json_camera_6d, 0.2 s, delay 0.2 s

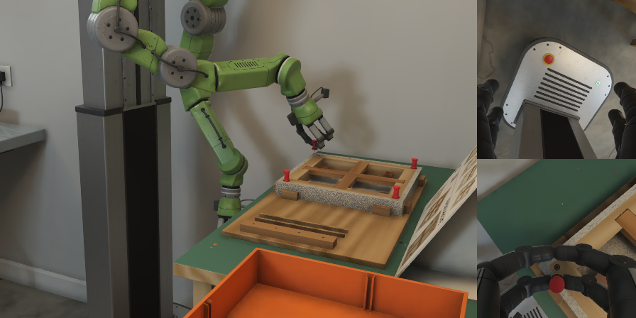R 237 -45 1644, 46 76 47, 45 26 -86, 0, tips 18 -8 130, 18 4 130, -18 12 131, -18 -12 131. L -34 262 1758, -6 99 10, -13 10 -99, 126, tips 18 74 147, 18 -74 147, -18 -74 147, -18 74 147. Base. Camera 1308, 2 -96 -28
{"right": {"position": [0.237, -0.045, 1.644], "rotation": [0.769, -0.600, 0.220, 0.446, 0.257, -0.858], "gripper": 0.000, "thumb": [0.018, -0.008, 0.130], "index": [0.018, 0.004, 0.130], "middle": [-0.018, 0.012, 0.131], "ring": [-0.018, -0.012, 0.131]}, "left": {"position": [-0.034, 0.262, 1.758], "rotation": [0.990, 0.074, -0.121, -0.127, 0.095, -0.987], "gripper": 0.126, "thumb": [0.018, 0.074, 0.147], "index": [0.018, -0.074, 0.147], "middle": [-0.018, -0.074, 0.147], "ring": [-0.018, 0.074, 0.147]}, "base": [0.000, 0.000, 0.000]}

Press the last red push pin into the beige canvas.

{"right": {"position": [0.251, -0.043, 1.652], "rotation": [0.769, -0.600, 0.220, 0.445, 0.257, -0.858], "gripper": 0.000, "thumb": [0.018, -0.007, 0.129], "index": [0.018, 0.002, 0.129], "middle": [-0.018, 0.009, 0.129], "ring": [-0.018, -0.009, 0.129]}, "left": {"position": [-0.033, 0.262, 1.758], "rotation": [0.990, 0.073, -0.121, -0.128, 0.095, -0.987], "gripper": 0.126, "thumb": [0.018, 0.074, 0.147], "index": [0.018, -0.074, 0.147], "middle": [-0.018, -0.074, 0.147], "ring": [-0.018, 0.074, 0.147]}, "base": [0.000, 0.000, 0.000]}
